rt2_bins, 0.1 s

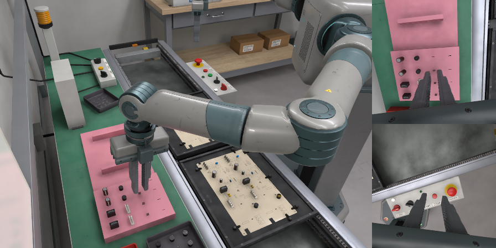R 516 -257 152, 0 0 -100, 2 -100 0, 36. L 635 537 59, 8 4 -100, -85 -51 -9, 16. Base. Camera 491 1034 662, 4 -79 -62, -100 -6 1

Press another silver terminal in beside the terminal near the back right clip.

0 128 128 128 128 128 128 183 128 128 128 128 128 128 223 128 128 128
